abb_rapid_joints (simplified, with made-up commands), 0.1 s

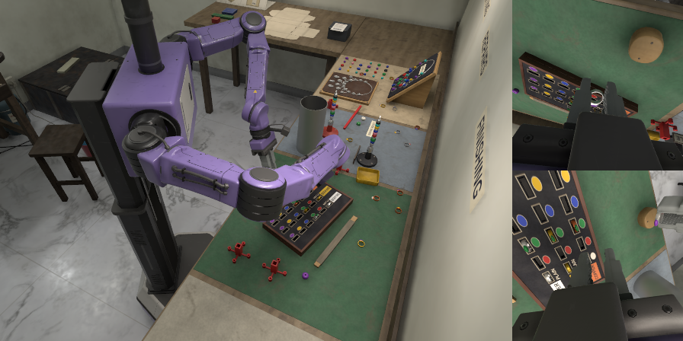R joints 94 36 68 92 -41 -77 -153, 481 -89 119, -23 33 -92, -59 70 40, 20. L joints 99 31 59 127 -106 -56 -88, 375 5 96, 23 -32 -92, 53 83 -16, 20. Torso joints 798. Base. Camera 294 -843 930, 3 71 -70, 100 -5 -1
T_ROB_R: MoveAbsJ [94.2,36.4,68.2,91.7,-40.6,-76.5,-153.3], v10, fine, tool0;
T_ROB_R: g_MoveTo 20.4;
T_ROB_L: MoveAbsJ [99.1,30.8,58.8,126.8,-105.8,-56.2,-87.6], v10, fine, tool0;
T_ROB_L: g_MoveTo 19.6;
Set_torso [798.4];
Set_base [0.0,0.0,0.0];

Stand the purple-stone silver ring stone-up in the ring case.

T_ROB_R: MoveAbsJ [88.9,35.5,73.7,89.8,-25.4,-76.4,-156.5], v400, fine, tool0;
T_ROB_L: MoveAbsJ [96.3,41.1,57.4,129.3,-131.3,-43.8,-102.6], v500, fine, tool0;
T_ROB_L: g_MoveTo 0.0;
Set_base [-0.3,0.0,0.0];
